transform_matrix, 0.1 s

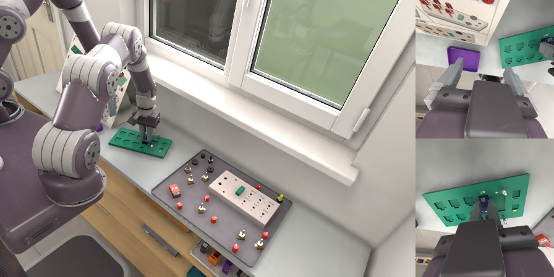R 458 8 779, 0 0 -100, 41 -91 0, 17. L 400 185 859, 0 0 -100, 0 -100 0, 94. Base. Camera -137 -637 1507, 67 40 -63, 60 -79 13
right matrix: 0.911 0.413 -0.003 0.458 0.413 -0.911 -0.003 0.008 -0.004 0.001 -1.000 0.779; gripper: 0.017
left matrix: 1.000 0.000 -0.001 0.400 0.000 -1.000 0.000 0.185 -0.001 0.000 -1.000 0.859; gripper: 0.094
base: 0.000 0.000 0.000

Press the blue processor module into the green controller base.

right matrix: 0.911 0.413 -0.004 0.458 0.413 -0.911 -0.003 0.008 -0.005 0.001 -1.000 0.771; gripper: 0.000
left matrix: 1.000 0.000 -0.001 0.401 0.000 -1.000 0.000 0.185 -0.001 0.000 -1.000 0.859
